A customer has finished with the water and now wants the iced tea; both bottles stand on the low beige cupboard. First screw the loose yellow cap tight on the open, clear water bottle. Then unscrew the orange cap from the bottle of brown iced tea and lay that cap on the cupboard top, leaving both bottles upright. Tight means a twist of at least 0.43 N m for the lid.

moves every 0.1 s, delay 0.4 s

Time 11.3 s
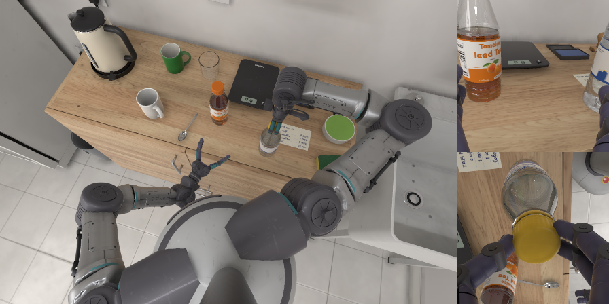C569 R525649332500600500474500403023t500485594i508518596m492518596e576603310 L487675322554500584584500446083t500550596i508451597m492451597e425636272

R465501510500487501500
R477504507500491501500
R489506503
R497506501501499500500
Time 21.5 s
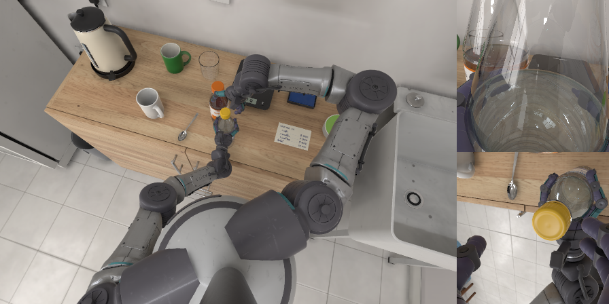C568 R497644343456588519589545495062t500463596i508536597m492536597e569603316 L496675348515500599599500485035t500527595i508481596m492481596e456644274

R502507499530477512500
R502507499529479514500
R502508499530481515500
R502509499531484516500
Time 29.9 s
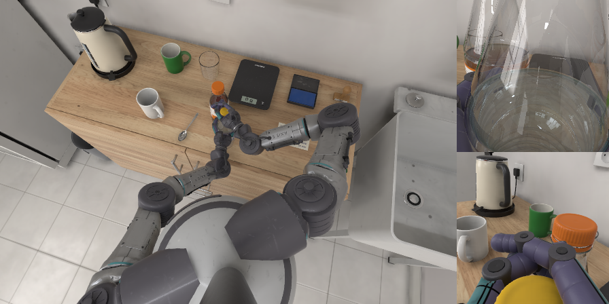C568 R489654352441500581580484558000t500516582i508482585m492488588e563627317 L496675348516500599599500484049t500535594i508475596m492475596e455644274

L500500499t500501501i500496501m500496501
L499500492t500497501i500504502m500504502
L498500484t500496502i500506503m500508504
L496500476t500499501m500505502
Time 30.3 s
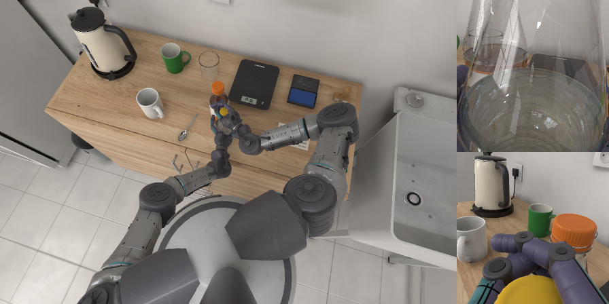C568 R489654352442500581580484558000t500516582i508482584m492488588e563627317 L496675348515500599599500485083t500550595i508449595m492449595e456644274

R501500499 L495500469t500501500m500502501
R506494498500499501500 L495500467t500502499
R513489496500497501500 L495499468
R528492492500493500500 L496499473
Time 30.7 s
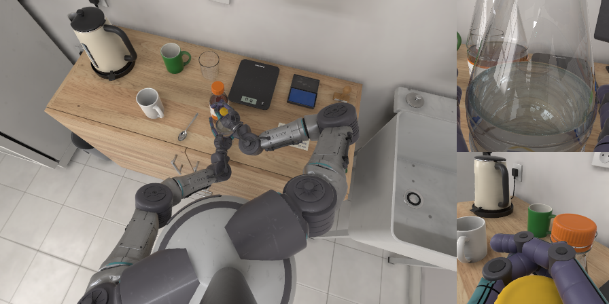C568 R489654352442500581580484558000t500516582i508482584m492488588e563627317 L496675343515500599599500485083t500548597i508450596m492450597e449646274

R542498488500490500500 L498500480
R549501485500489500500 L499500490
R551501484500490500500i500497497m500486489
R551500481499496500500
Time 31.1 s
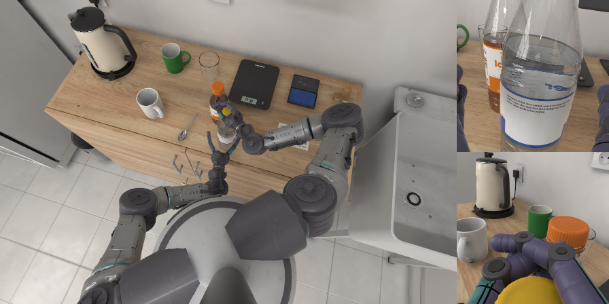C569 R493651350439500579578484560000t500516582i508482584m492488588e570623313 L494675329515500599599500485083t500550596i508451597m492451597e441648271

R550498480499503500500 L500500500
R547497480500507500500
R542498482500507499500e510479475
R531501487500505499500
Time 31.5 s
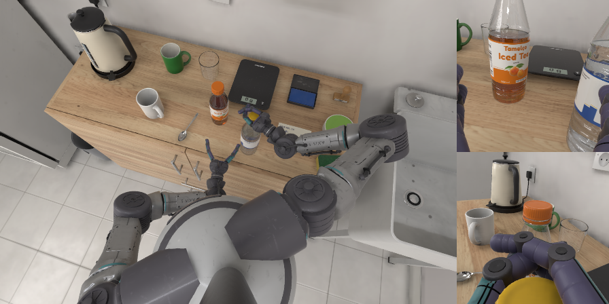C568 R511652345429499570570484570000t500516582i508482584m492488588e582616302 L493675326515500599599500485083t500550596i508451597m492451597e440648270

R520504492500503500500
R510507496
R502507498
R499504500t500506494m500485487
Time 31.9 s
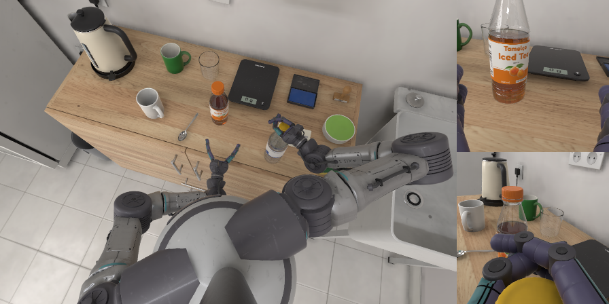C568 R534651335435500576575484564000t500516582i508482585m492489589e590606288 L493675326515500599599500485083t500550596i508451597m492451597e440648270

hold
hold
Rt500505497
R500502500
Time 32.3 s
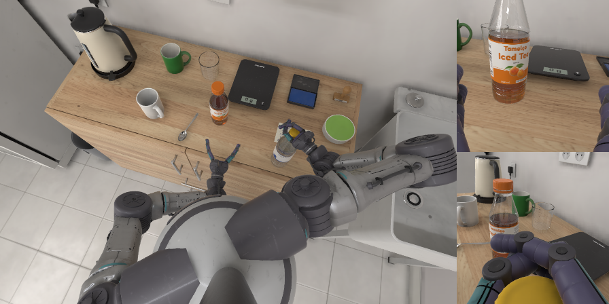C568 R537654334436499577576484563000t500516582i508482585m492488589e590606288 L493675326515500599599500485083t500550596i508451597m492451597e440648270

R500500497
R500499494t500504497i500498498m500489491
R499499495t500502499i500499499m500496497
R499499498t500500499i500501500m500501500
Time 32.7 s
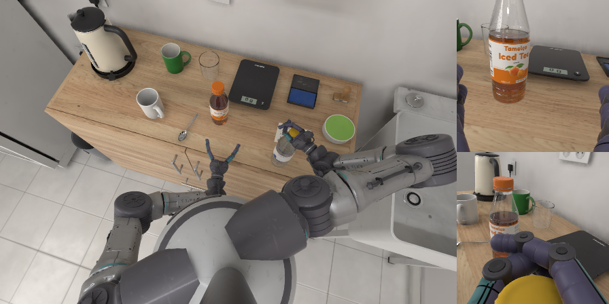C568 R537654334436500577576484563000t500516581i508482585m492488588e590606288 L493675326515500599599500485083t500550596i508451597m492451597e440648270

Rt500499500
Ri500501500
Rt500498501i500501500m500500499
Rt500491508i500509505m500505503
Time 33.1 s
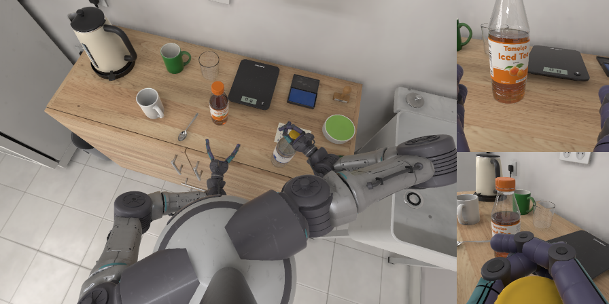C568 R537654332436500577576484563000t500515582i508482585m492489588e590606287 L493675326515500599599500485083t500550596i508451597m492451597e440648270

Rt500480513i500521510m500515506
Rt500469515i500532512m500524507
Rt500460514i500540511m500531506
Rt500460508i500544505m500535503
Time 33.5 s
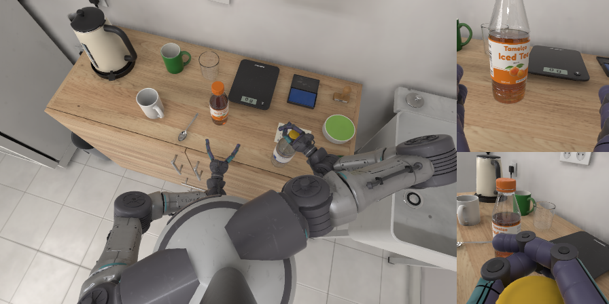C568 R537653332436499577576484563000t500515580i508483585m492492589e590606287 L493675326515500599599500485083t500550596i508451597m492451597e440648270

Rt500477503i500523502m500522501
Rt500493500m500510500
Rt500498500i500502500m500504500
R500498499t500497500i500502500m500503500 L500499500
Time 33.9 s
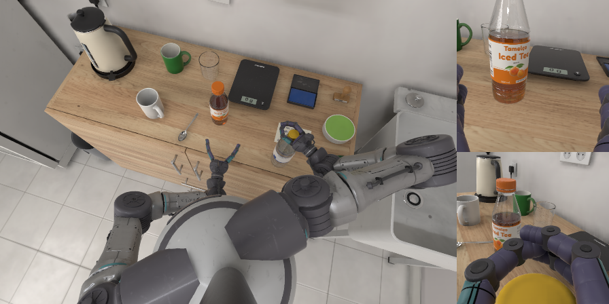C568 R537653332436499577576484563013t500488594i508511596m492513596e590606287 L493675326515500599599500485083t500550596i508451597m492451597e440648270

R501492498m500502500 L499496502500501500500
R503485498i500501500m500500501 L497492505
R506478504 L496488508500502500500
R506473514500501500500t500498500i500501500m500500501 L495485510500503500500
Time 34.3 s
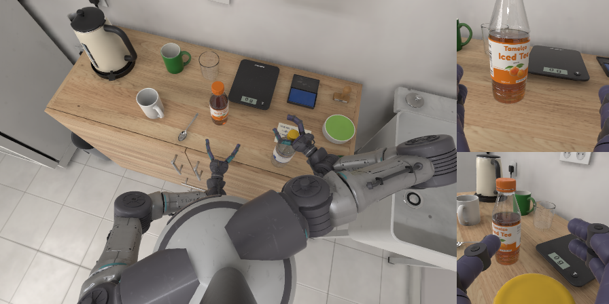C568 R537653332436500577576484563044t500473596i508528596m492529596e590606287 L493675326515500599599500485083t500550596i508451597m492451597e440648270

R494477528499502499500t500495500i500505500m500504500e500494496 L494481513500504500500
R479484538498503498500t500493500i500507500m500506500e498507513 L493478515500504500500
R467487539498504498500e495515525 L492476517500504500500
R460486536498504498500e491521531 L491474518500504500500
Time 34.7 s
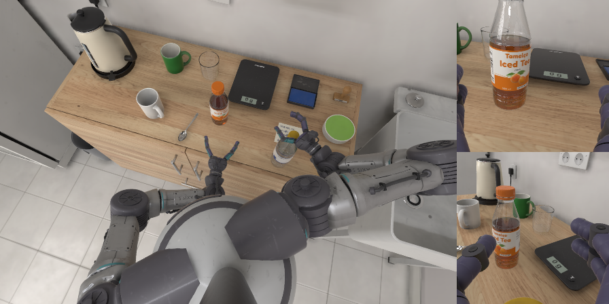C568 R539646333436500577576484563049t500470596i508529597m492530597e591600280 L492671329517500598598500483083t500550596i508451597m492451597e437645272

R456484531498503498500 L491474518500505500500
R456482525498503499500 L492475518500505500500
R467485514 L494482513500503500500
R480490505 L497489507
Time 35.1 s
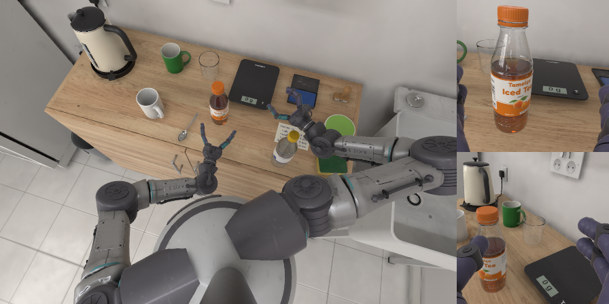C568 R531639347440503580578484560060t500464596i508535597m492535597e590603286 L489663334522500597597500478083t500550596i508451597m492451597e433639275

R487492502500500500500 L498493503500501500500
R488492502501499500500 L498494503
R487492502 L498494504500501500500e498500499
R487492501501499501500 L498494504e498500499
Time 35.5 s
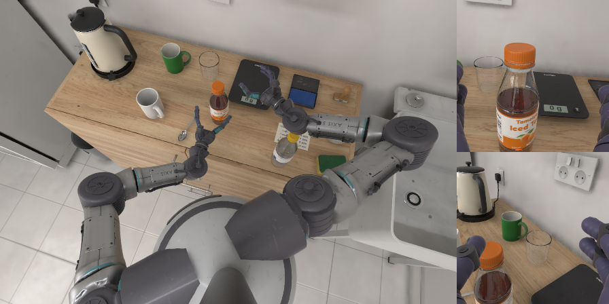C569 R513632358443506582580484557062t500463596i508536597m492536597e584611300 L486652342528500596596500472083t500550596i508451597m492451597e429630277

R486491501e492499511 L498494504500501500500e498496501
R480487502501499501500e487493517 L498492506500502500500e499497501
R472480503502498502500e481487522 L496489508500502500500e497491502
R472481506503498502500e479487521 L495488508500502500500
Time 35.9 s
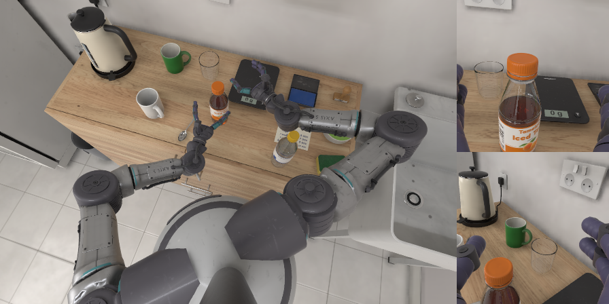C568 R508629359442505581580484558062t500463596i508536597m492536597e582613303 L485650344530500595595500470083t500550596i508451597m492451597e427629277

R479487510e480490517 L497489506501502500500
R488493509e488492510 L498493504
R495497504 L499497502500501500500
hold
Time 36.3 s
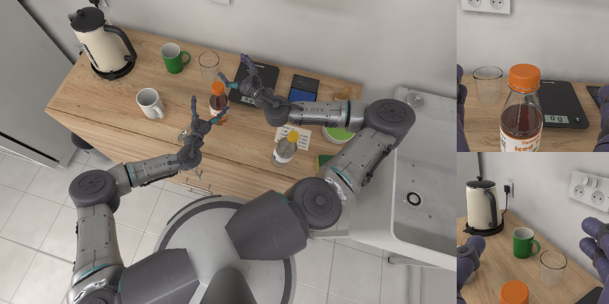C568 R498622360440501580579485560062t500463596i508536597m492536597e575608312 L484646346532501595595500468083t500550596i508451597m492451597e426625278

hold
hold
Re500496500
Re498489501
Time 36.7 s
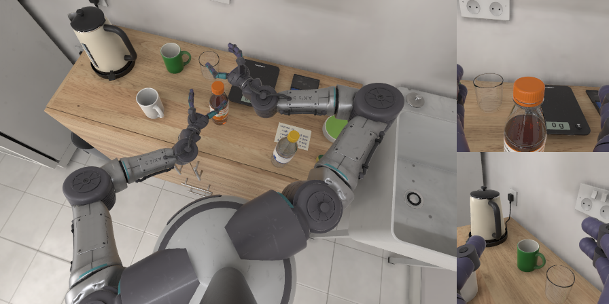C568 R493620363439500580579484560062t500463596i508536597m492536597e571606315 L483643348534500594594500466083t500550596i508451597m492451597e426624278

Re495483502
Re493481502
Re491479502
Re489478502
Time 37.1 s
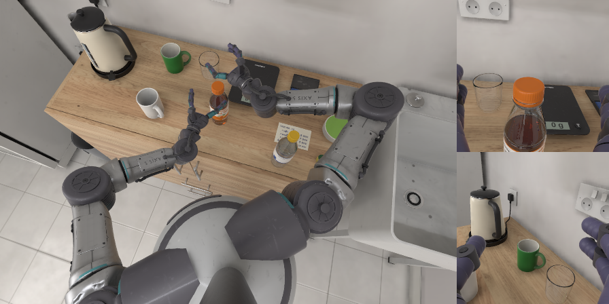C568 R493620363439500580579484560062t500463596i508536597m492536597e571604315 L483644348534500594594500466083t500550596i508451597m492451597e426624278

Re488474501
R500500500e484472501
Re480471500
Re476470499
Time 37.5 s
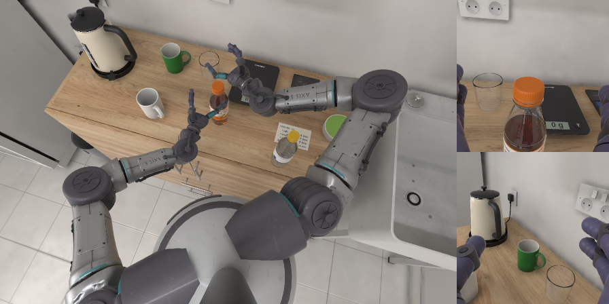C568 R493620363439500580579485560062t500463596i508536597m492536597e567595316 L483643348534500594594500466083t500550596i508451597m492451597e426624278

Re471471498
Re467472497
R500500500e464475496
Re463479495
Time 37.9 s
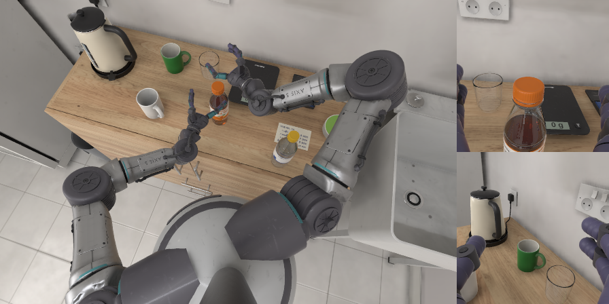C568 R493620363439500580579485560062t500463596i508536597m492536597e559583316 L483643348534500594594500466083t500550596i508451597m492451597e426624278

Re475487497
R500499499500500500500
R501500500
hold
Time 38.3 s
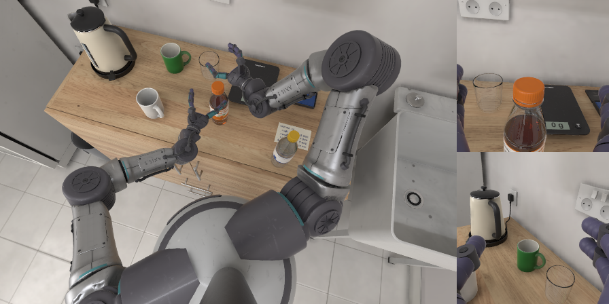C568 R493620363439500579578484560062t500463596i508536597m492536597e544572314 L483643348534500594594500466083t500550596i508451597m492451597e426624278

hold
R500501499 L500500499
R500505499e499505500 L500504499e500505500
R500511500e499511499 L500511500e500512500
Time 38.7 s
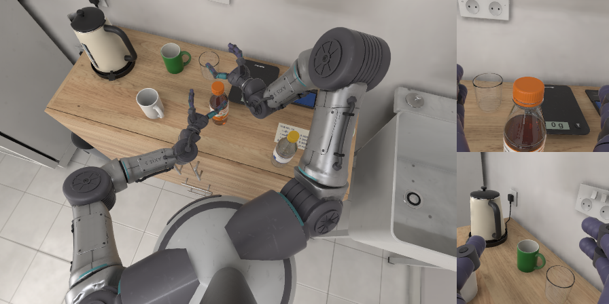C568 R493620363439500579578484560062t500463596i508536597m492536597e542571314 L483644348534500594594500466083t500550596i508451597m492451597e426624278

R500517500e500518499 L500518500e500519500
R500522500e500522501 L500523500e501523500
R500526499e499525503 L500526500e501524500
R500525499e499524503 L500525500e501523500
R500520500e500521500 L500520500e500521500
